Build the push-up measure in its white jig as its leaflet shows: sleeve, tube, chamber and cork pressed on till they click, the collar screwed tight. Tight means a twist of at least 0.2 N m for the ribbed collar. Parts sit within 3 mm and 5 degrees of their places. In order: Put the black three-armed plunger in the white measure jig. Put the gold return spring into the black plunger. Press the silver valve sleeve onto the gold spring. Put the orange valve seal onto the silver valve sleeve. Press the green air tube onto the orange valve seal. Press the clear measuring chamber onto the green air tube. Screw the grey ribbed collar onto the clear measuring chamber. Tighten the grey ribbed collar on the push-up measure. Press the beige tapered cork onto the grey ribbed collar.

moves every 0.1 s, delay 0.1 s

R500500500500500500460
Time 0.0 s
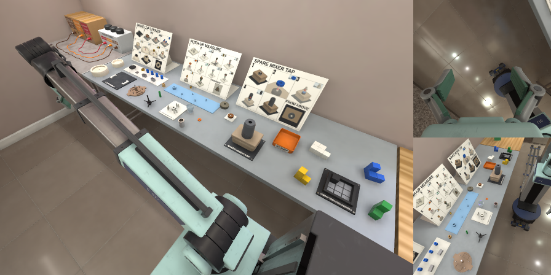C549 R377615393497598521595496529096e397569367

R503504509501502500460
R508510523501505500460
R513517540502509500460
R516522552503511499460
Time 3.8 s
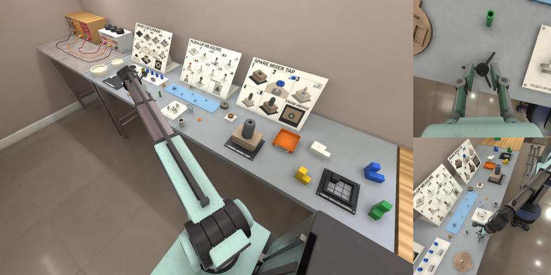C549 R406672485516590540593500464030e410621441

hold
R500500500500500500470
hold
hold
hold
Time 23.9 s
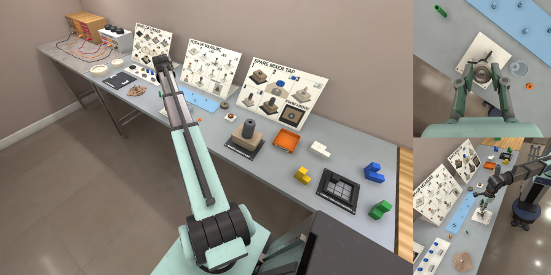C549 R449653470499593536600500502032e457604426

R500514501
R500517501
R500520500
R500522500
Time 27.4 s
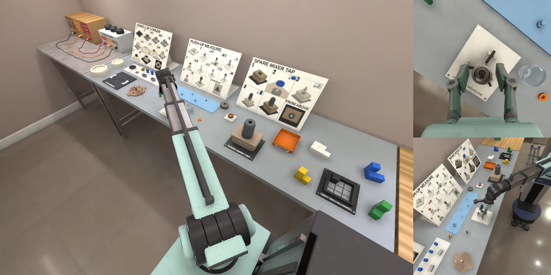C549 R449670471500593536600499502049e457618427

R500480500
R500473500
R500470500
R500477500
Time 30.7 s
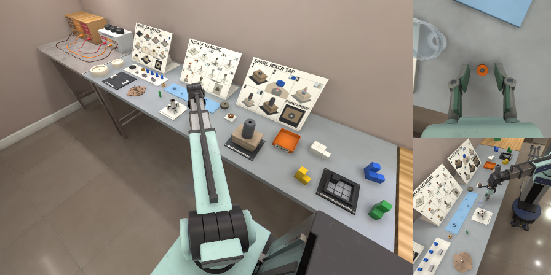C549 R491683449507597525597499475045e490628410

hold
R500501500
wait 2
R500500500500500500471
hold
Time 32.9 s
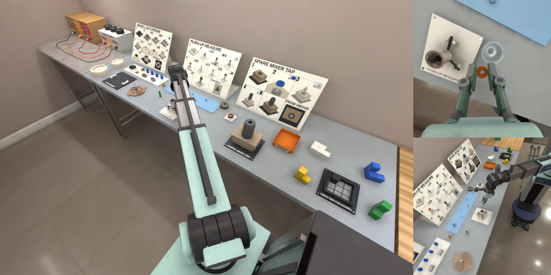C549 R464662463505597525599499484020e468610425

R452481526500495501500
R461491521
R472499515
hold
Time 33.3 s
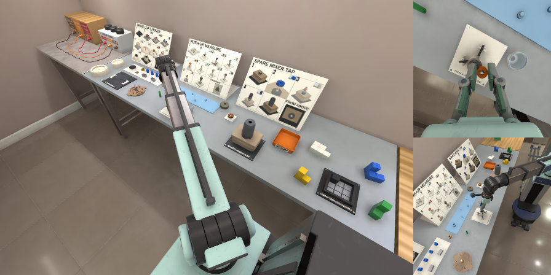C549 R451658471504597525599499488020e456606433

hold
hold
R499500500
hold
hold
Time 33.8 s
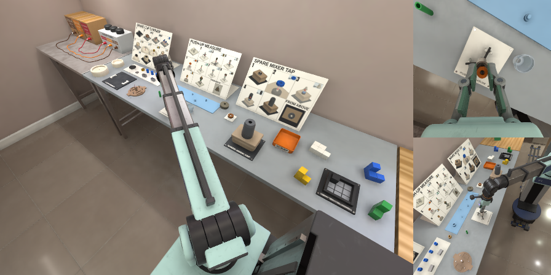C549 R449658472503597525599500488020e455606434

R499502500501499499500
R499505500
R499508500501500498500
R500509500501500499500
R500509500
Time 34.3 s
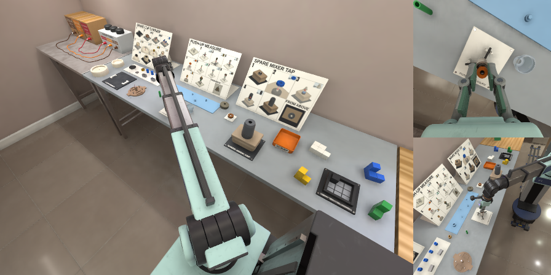C549 R448660472505596526599498489020e454608433

R500509500
R500508500
R500507500
hold
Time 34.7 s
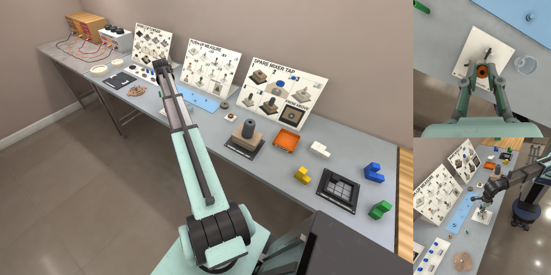C549 R448663472505596527599498489020e454610433

hold
hold
R500501500
R500501500500500500517
hold
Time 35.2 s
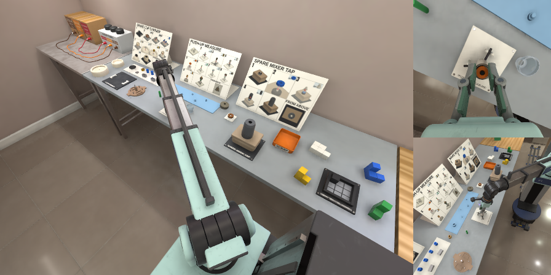C549 R449663472505596527599498489021e454611433

hold
hold
R500499500
R500492500
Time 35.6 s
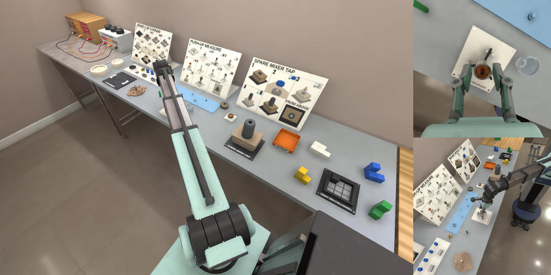C549 R449664472505596527599498489038e454611433

R500485500
R500485500
hold
hold
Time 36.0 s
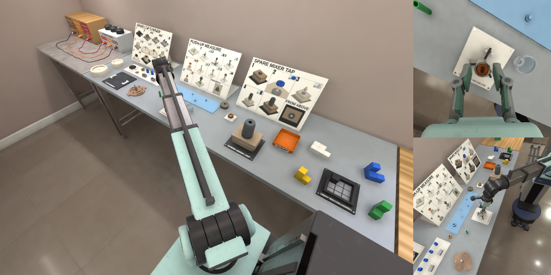C549 R449660472505596527599498489038e454608433

hold
hold
R489495513502500500497
R476491527504500500500
R463490541506500500500
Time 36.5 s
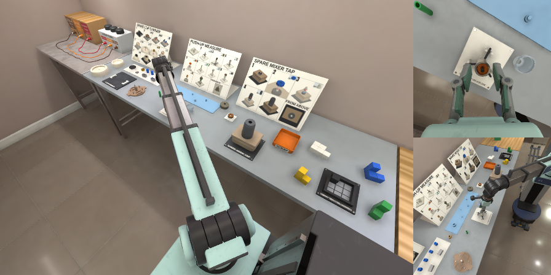C549 R447659473505596528599499489035e452607435

R455492549507501499500
R451497554508501499500
R449504555509500500500
R453515553509500500500
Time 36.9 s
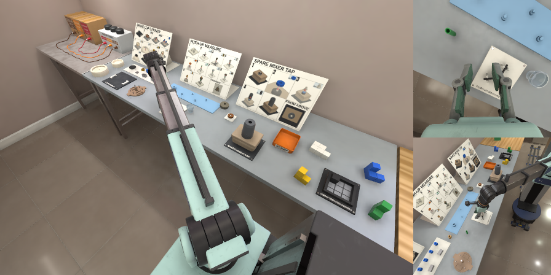C549 R434657488506594534599498488035e438607447

R458526547509500500500
R470533537507500500500
R481536526505500500500
R491526515
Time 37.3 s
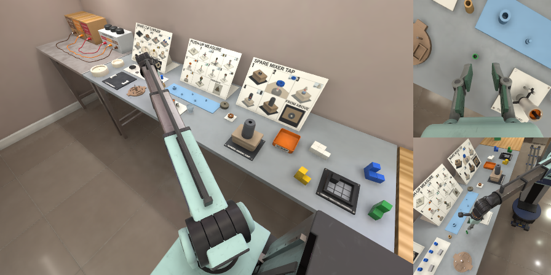C549 R421664502506590542599499488035e428616456

R496516507
hold
hold
hold
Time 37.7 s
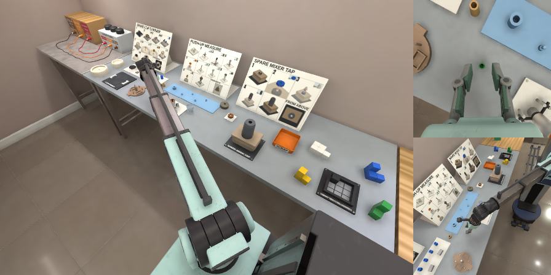C549 R420670505506590544599500488035e427620457

hold
R500511502
R500522505501500500500
R500530507
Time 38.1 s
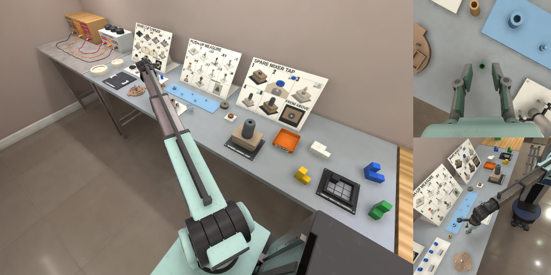C549 R420672506506590544599500488035e427622458

R501529507
R501520505
hold
R500505500
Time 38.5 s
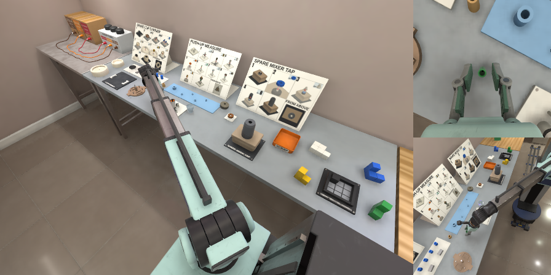C549 R420679507506589545599500488035e427628459

hold
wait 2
R500500500500500500465
hold
hold
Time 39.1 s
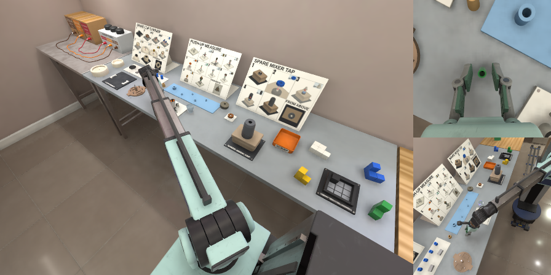C549 R420680507506589545599500488035e427629459

hold
hold
hold
R500499500
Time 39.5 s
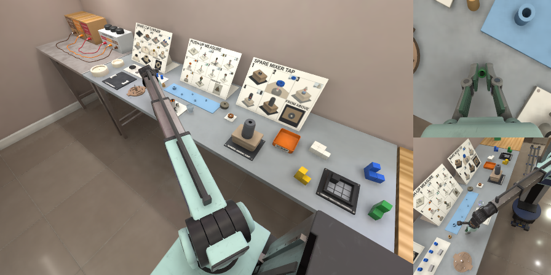C549 R420680507506589545599500488013e427629459

R500492500
R501484499
R504475494
R510470487500501500500
R519468476500503500500
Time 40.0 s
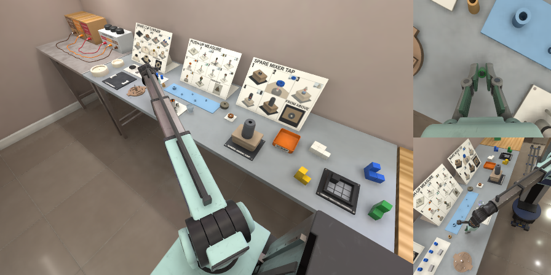C549 R421675506506589545599500488013e428623458

R527467465500504500500
R534469456500505500500
R538470451500505500500
R540471449500505500500
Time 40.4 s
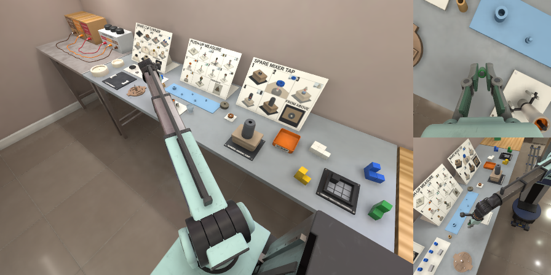C549 R429665496507589545599500484013e436615446

R541473449499505500500
R539474451499505500500
R535478454499504500500
R529486462500503500500
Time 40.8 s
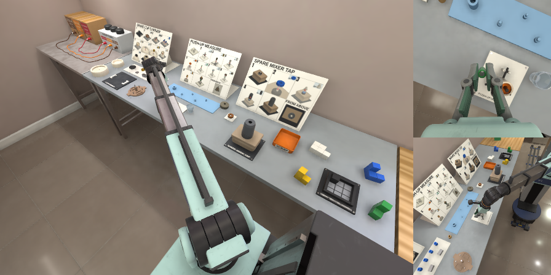C549 R441656480509589544598500479013e446607431

R523495470
R515501482
R508502491500501499500
hold
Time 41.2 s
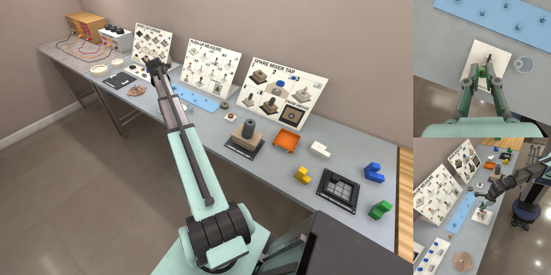C549 R448654471510589544597500477013e451607423

hold
hold
R500503499
R501506498
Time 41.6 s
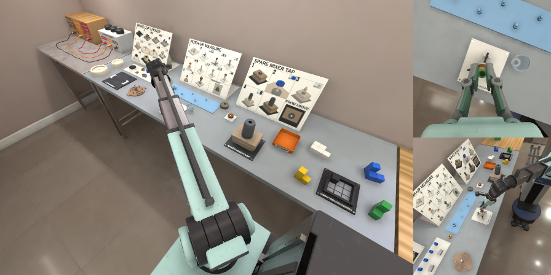C549 R449654471511589544597500476013e451607423

R501509498
R501512498
R500513499
R500514499499500500500
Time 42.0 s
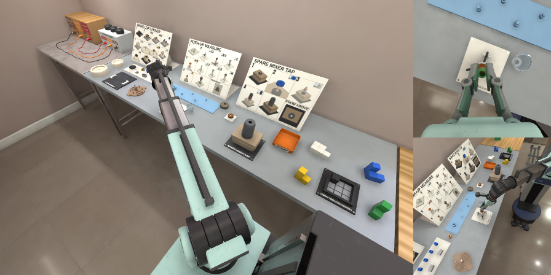C549 R449658470511589544597500476013e452610422

R500513500
R501516500
R500515501
R500511500
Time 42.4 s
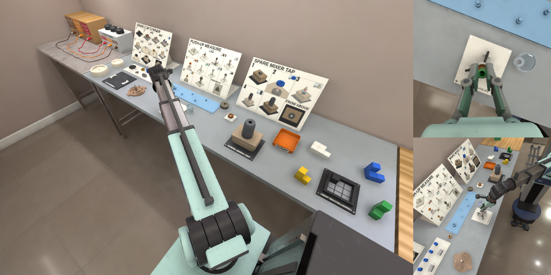C549 R449661470511589543597499476013e452612422

R500511500
hold
hold
R500504500
R500499500
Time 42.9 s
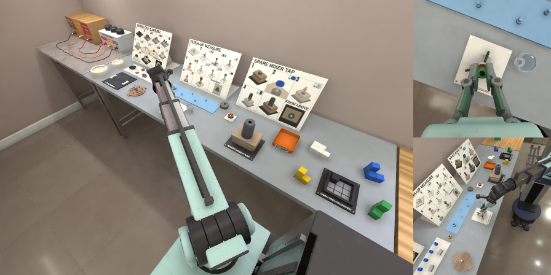C549 R449661471511589544597500476013e451613423

R500498500
hold
hold
hold
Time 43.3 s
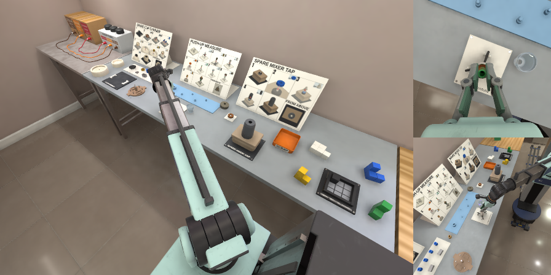C549 R449661470511590543597500476013e452612422

hold
hold
R500499500500500500516
hold
hold
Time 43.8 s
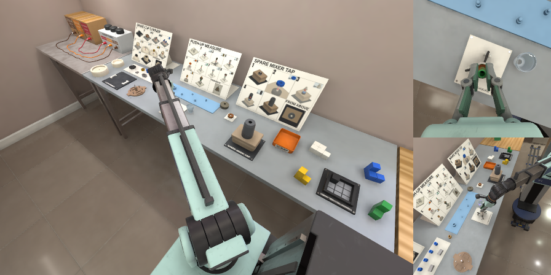C549 R449661470511590543597500476017e452612422

hold
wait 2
R500496500
R500488500
R500480500
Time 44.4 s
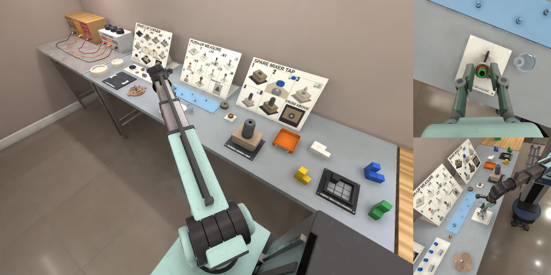C549 R449660470511590543597500476029e452611422

R500474500
R500477500
R500485500
hold
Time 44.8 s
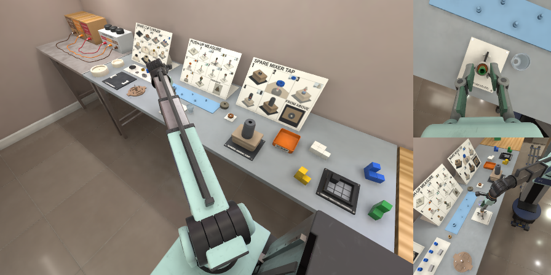C549 R449653470511590543597500476029e452605422

hold
hold
hold
R514497497499500500540
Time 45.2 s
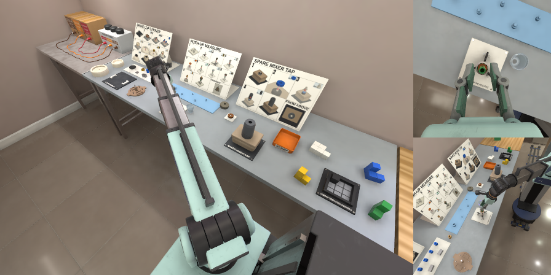C549 R449652470511590543597500476029e452605422

R528495494499500501540
R544494490498501501540
R552497488498501501530
R552509488498501501500
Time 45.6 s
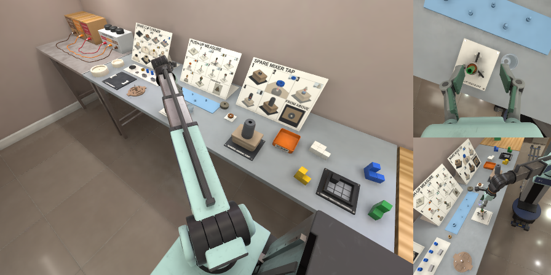C549 R459650468510590541597500476069e461603421

R548523489498500501500
R538536492498500500500
R528543495497500500500
R518543499
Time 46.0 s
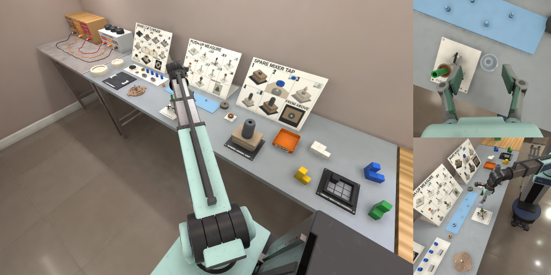C549 R473659465510591539597500476070e473610418

R511538501
R506526501
hold
hold
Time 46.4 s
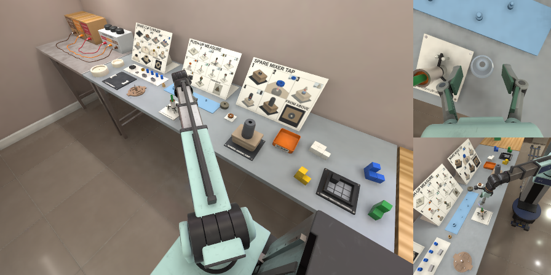C549 R475669465510592538597500475070e475618419

hold
hold
hold
R500509502500501500500
R500518504
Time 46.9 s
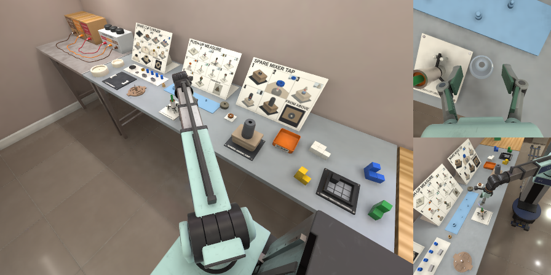C549 R476670465510592538597500475070e476619419

R500524506
R500523505
R500516503
hold
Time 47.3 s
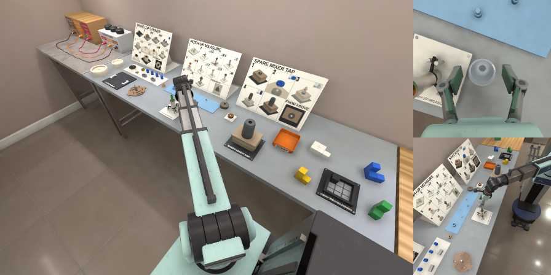C549 R476677467510592538597500475070e475625421

R500503501
hold
hold
R500500500500500500461
hold
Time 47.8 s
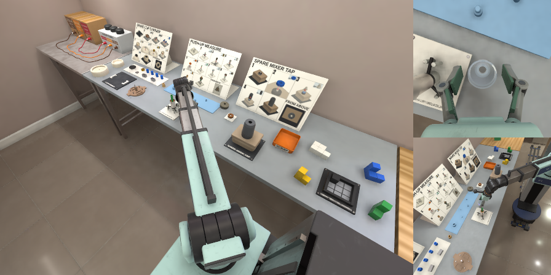C549 R476677467510592538597500475070e475625421

hold
hold
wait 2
R500496500
R500488500
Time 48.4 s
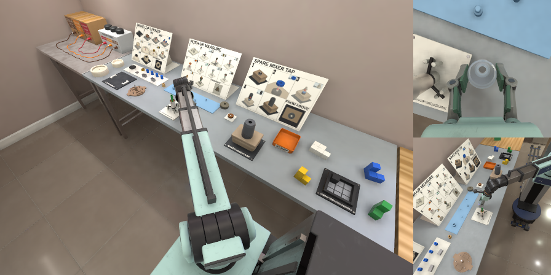C549 R476677467510592538597500475047e475625421

R497478501500499500500
R493468501500498500500
R485459502500497500500
R475451504500495500500
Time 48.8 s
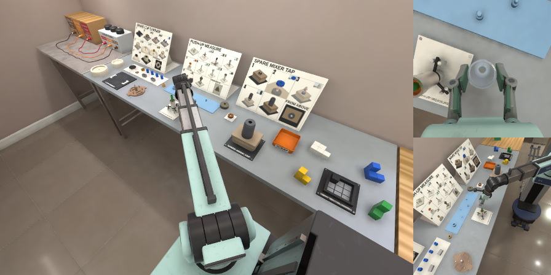C549 R474671467510592538597500476047e474618421

R466446505500494500500
R460443506500493500500
R457445506499493500500
R455451506499493500500
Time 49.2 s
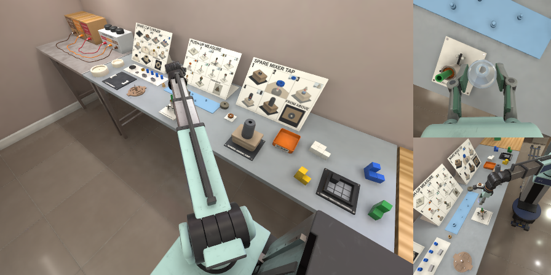C549 R464654468507592539598500482047e465603423

R458465506500494500500
R464485505
R474499504500497500500
hold
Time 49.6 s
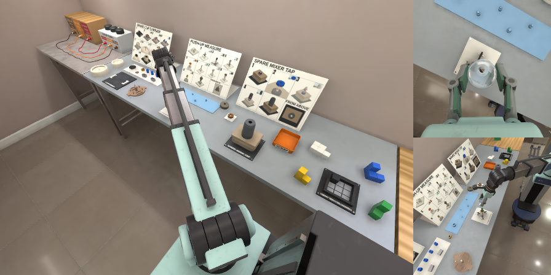C549 R452644470505592539599499488047e456596425

R493503501
hold
R499501500
hold
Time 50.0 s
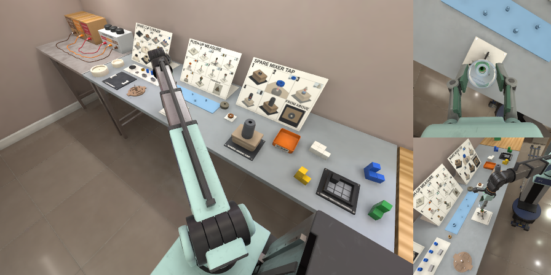C549 R449645471505592539599500489047e455597426

hold
R499503500
R499506500
R499510501
R499514501
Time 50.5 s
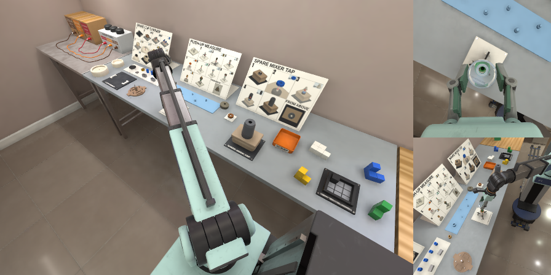C549 R449646471505592539599499489047e454598426

R500517500
R500519500
R500522500
R500522500
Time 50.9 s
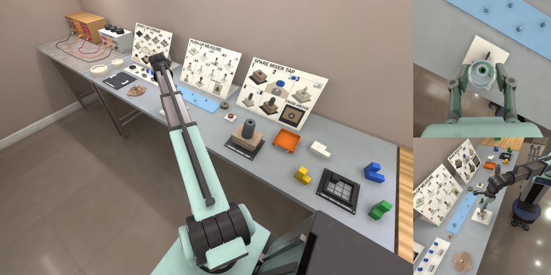C549 R449652471505592539599499489047e454603426

R500521500
R500518500
R500515500
R500513500
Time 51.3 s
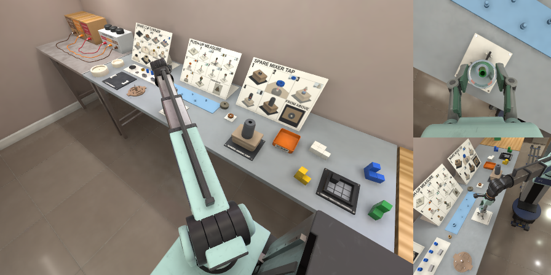C549 R449658471505592539599499489047e454608425

R500512500
R500513500
R499513500500500500500
hold
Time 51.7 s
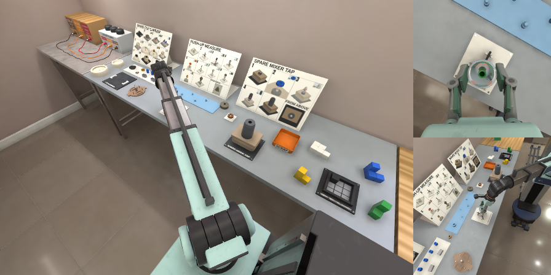C549 R449659471505592540599500489047e454610425

R499512501
hold
hold
R500505501
R499499501
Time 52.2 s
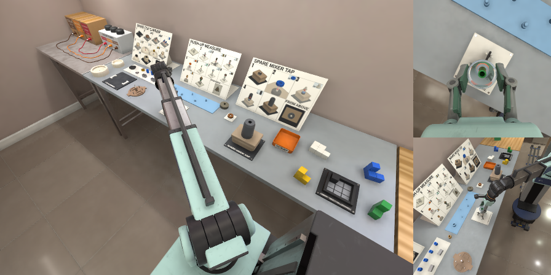C549 R448659471505591540599500489047e454610425

R499498501
hold
hold
hold
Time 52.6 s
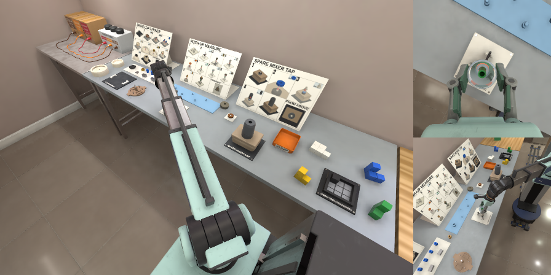C549 R448659471505592539599500489047e454609425

hold
hold
R500500500500500500516
hold
hold
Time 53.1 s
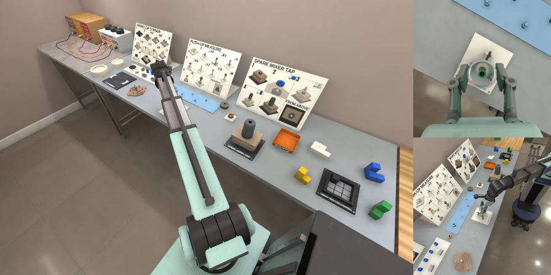C549 R448659471505592539599500489057e454609425

hold
R500499500
R500493500
R500486500
R500481500
